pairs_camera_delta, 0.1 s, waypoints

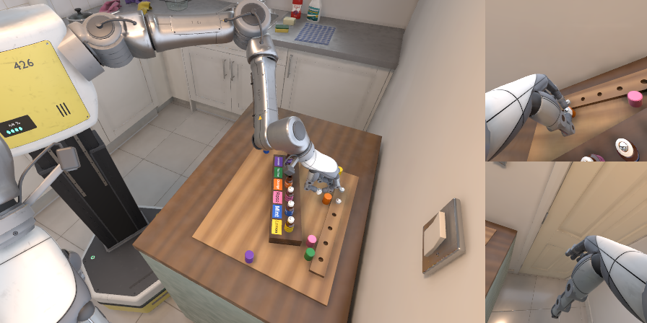R -190 196 326, 0 68 73, 64 56 -52, 104, tips 9 -10 133, 25 112 135, 7 113 135, -11 113 131. L 230 88 755, 6 69 72, -99 -4 12, 3, tips 17 -37 122, 19 -64 123, 7 -48 69, -11 -45 61. Base. Camera 699, 0 -68 -73

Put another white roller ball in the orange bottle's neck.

R: position x=+0 y=+0 z=+0 rotation rx=+0.0 ry=+0.1 rz=-0.1 | L: position x=-37 y=-36 z=+2 rotation rx=-0.2 ry=-0.9 rz=+0.6 grip=-3 thumb thumb_x=+1 thumb_y=-10 thumb_z=-3 index index_x=+2 index_y=+10 index_z=-4 middle middle_x=+0 middle_y=+0 middle_z=-1 ring ring_x=-1 ring_y=-2 ring_z=+0 | base forward=+0 left=+0 turn_left=+0.0
